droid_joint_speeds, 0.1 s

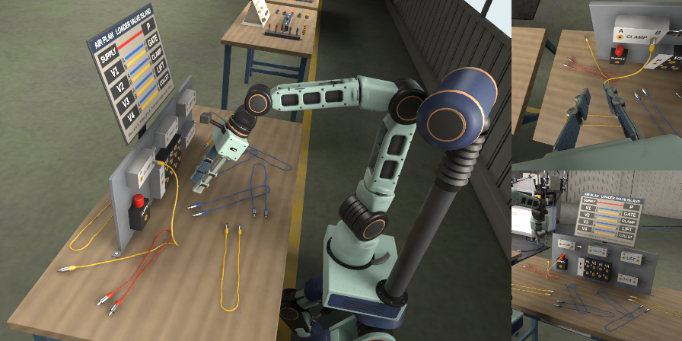R joints -32 -7 -27 109 7 49 -22, 501 66 288, 47 19 -87, 39 -92 1, 33. Torso joints 298. Base. Camera 290 886 955, 6 -81 -59, -98 -15 11

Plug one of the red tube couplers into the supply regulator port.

[-0.21, 0.29, 0.04, 0.24, 0.56, -0.39, -0.80, 0.76, 0.000, 0.000, 0.000, 0.00]
